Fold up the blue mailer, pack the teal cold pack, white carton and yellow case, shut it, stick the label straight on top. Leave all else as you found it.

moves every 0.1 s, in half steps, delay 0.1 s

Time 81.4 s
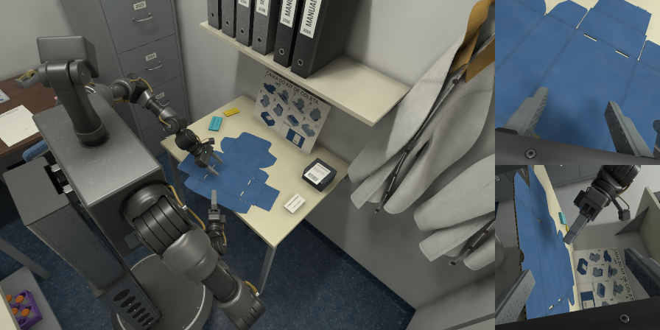C550 R477763419492500600499400500110e509729304 L479770467566574488482500402070e386693510

hold
hold
L507508496500498500500
L513520491500494500500
L522538485498488501500
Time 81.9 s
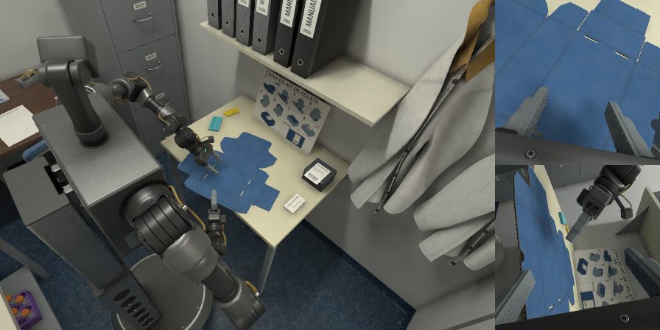C550 R477763419492500600500400500110e509729304 L479769467566574489483500401070e385692511

L525552483501482502500
L523552484500482500500
L516546488500486500500
L508534494
L504524498
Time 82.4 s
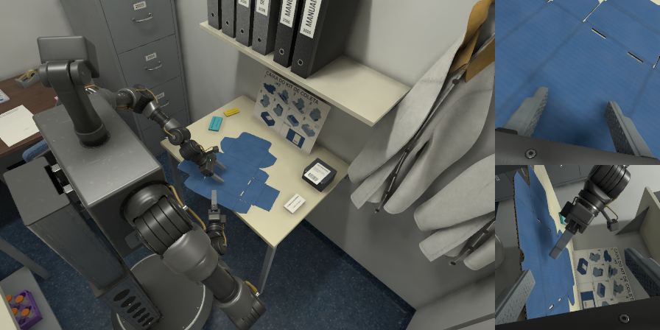C550 R477763419492500600500400500110e509729304 L485782463567575497496499400070e392703503

L500516500
L500510500
hold
hold
hold
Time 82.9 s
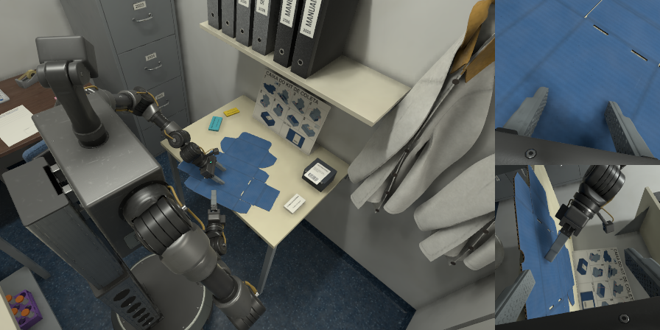C550 R477763419492500600499400500110e509728304 L485783463567574497496500400070e392704503

L499510498501504502500
L499510498501508502500
L499510498499514503500
L499512498499518503500
L497512499499518503500
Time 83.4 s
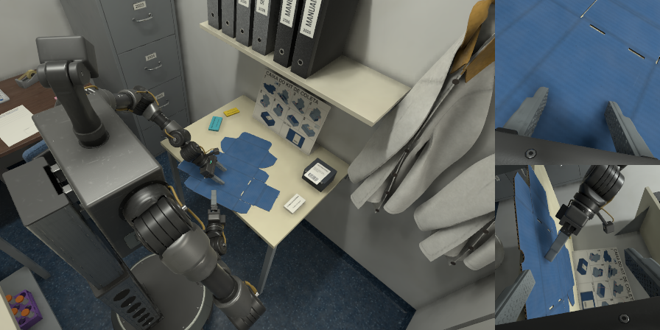C550 R477763419492500600499400500110e509729304 L485783463567574492489500401070e392703503

L499512498501514502500
L499512498501510502500
hold
L497508499
L497500499
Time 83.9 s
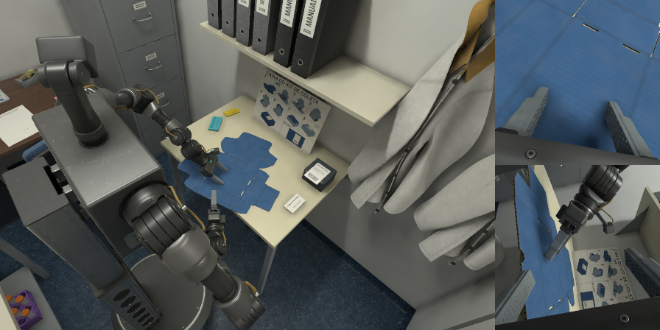C550 R477763419492500600499400500110e509729304 L485783463567574489483500401070e392702504

L495484503
L488464508
L480442514
L471436519e473452531
L475446517
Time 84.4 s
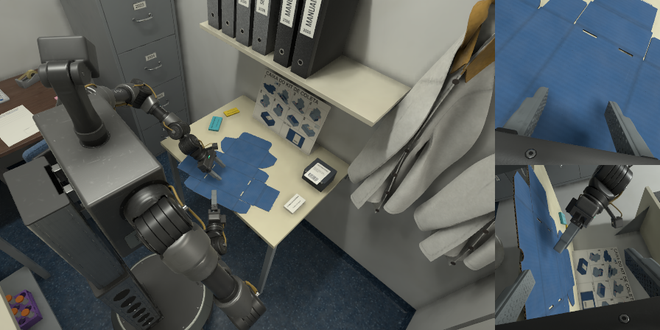C550 R477763419492500600500400500110e509729304 L482775465566574488482500402070e390698507

L482464513
L492484506
L497494504
hold
hold
L505508496500496500500
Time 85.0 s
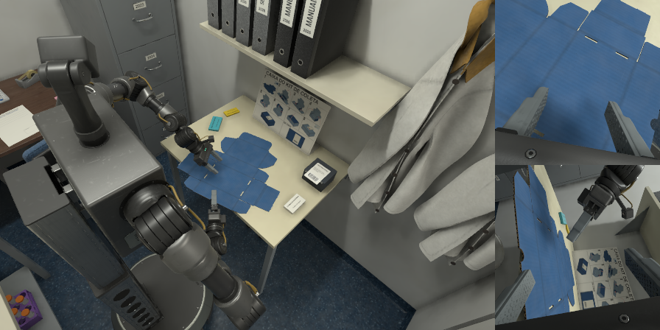C550 R477763419492500600500400500110e509728304 L479768467566574488482500402070e385691511

L509520491500492500500
L518538487500488500500
L526550485500484500500
L525554483500484500500
L518546487500488500500
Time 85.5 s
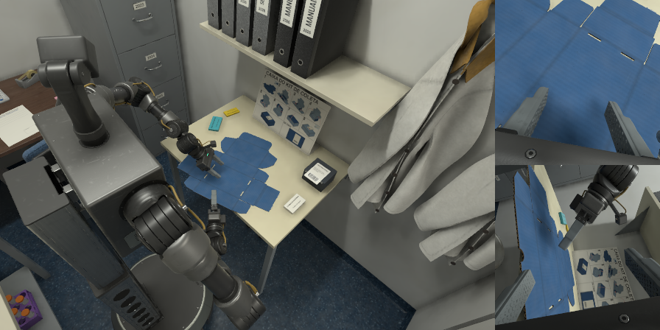C550 R477763419492500600500400500110e509728304 L482775465566574493490500401070e389697507

L508534494
L501524497500496500500
L500516500500498500500
L500510500
hold
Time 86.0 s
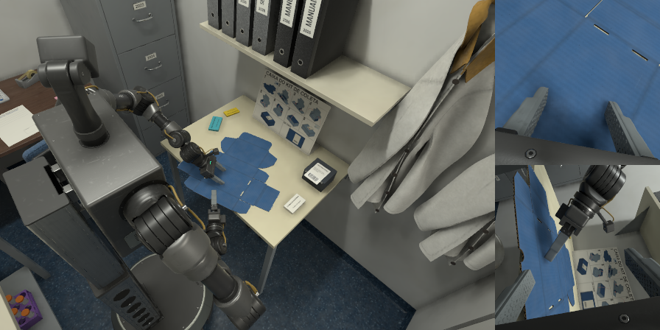C550 R477763419492500600499400500110e509728304 L485783463567574497496500400070e392704503

hold
L500510500501506502500
L499510498501510502500
L499510498499514503500
L497512499499516503500
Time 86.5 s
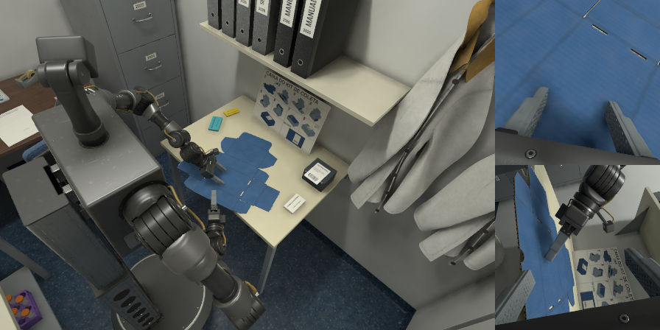C550 R477763419492500600499400500110e509728304 L485783463567574495492500400070e392703503

L499512498501516502500
L499512498501514502500
hold
hold
L497508499
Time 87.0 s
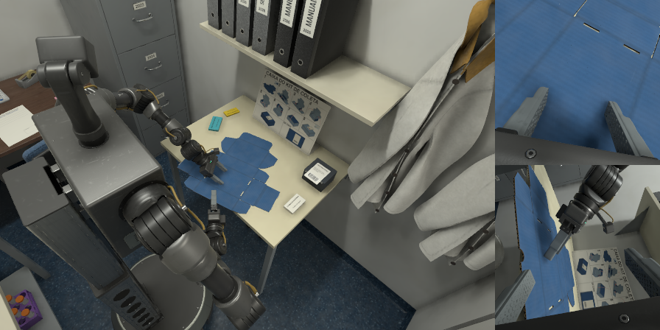C550 R477763419492500600499400500110e509728304 L485783463567574489483500401070e392702504

L498500501
L493484504
L488464508
L480442514e481456529
L471436519
